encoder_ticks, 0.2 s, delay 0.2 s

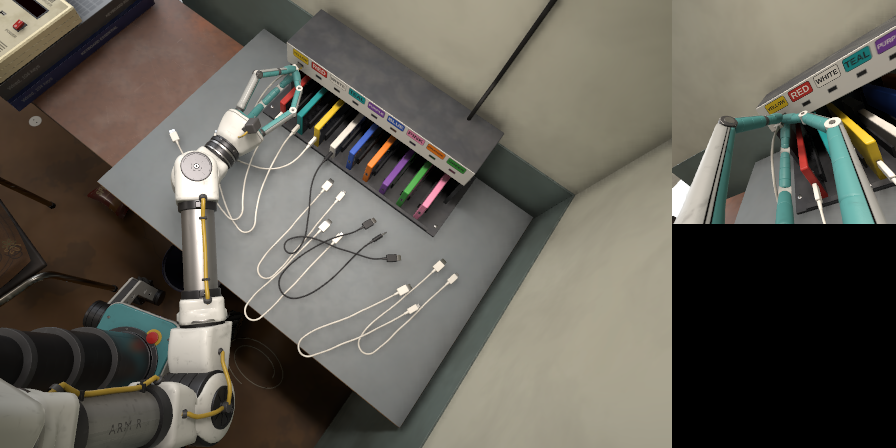R joints 2 23 -20 108 126 42 43, 676 -258 147, 97 -26 -1, -13 -46 -88, 1, tips 0 -7 198, 3 1 197, -8 7 199. Torso joints 464. Base. Camera 180 -464 841, 32 3 -95, 33 -94 8
2073,2307,1822,3279,3483,2522,2542,1,0,-7,198,3,1,197,-8,7,199,464,0,0,2048

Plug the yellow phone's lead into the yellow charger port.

2058,2380,1826,3292,3538,2449,2566,0,0,-1,196,-3,-2,195,1,-2,195,464,0,0,2048
